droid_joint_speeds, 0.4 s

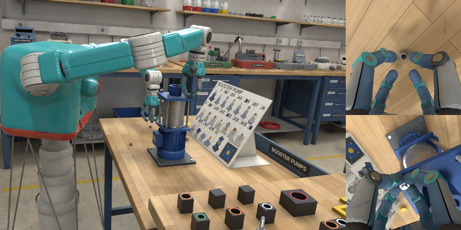R joints 106 32 -73 68 108 -98 -67, 512 -63 265, -8 3 -100, -59 80 7, 8, tips 0 -8 119, 9 0 119, 0 14 121, -12 0 120. L joints 76 81 -88 125 -96 68 -16, 371 325 45, 0 0 -100, 23 -97 0, 28, tips 0 20 123, 21 0 123, 0 -21 123, -21 0 123. Torso joints 349. Base. Camera 387 -1174 498, 6 96 -27, 100 -4 7

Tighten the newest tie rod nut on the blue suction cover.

[0.00, 0.01, 0.00, 0.03, -0.01, 0.02, 0.09, 1.00, 0.000, 0.009, -0.008, -0.013, 0.000, -0.013, 0.000, -0.015, -0.017, 0.014, 0.000, -0.015, 0.00, 0.00, 0.00, 0.00, 0.00, 0.00, 0.00, 0.78, 0.000, 0.000, 0.000, 0.000, 0.000, 0.000, 0.000, 0.000, 0.000, 0.000, 0.000, 0.000, 0.000, 0.000, 0.000, 0.000]
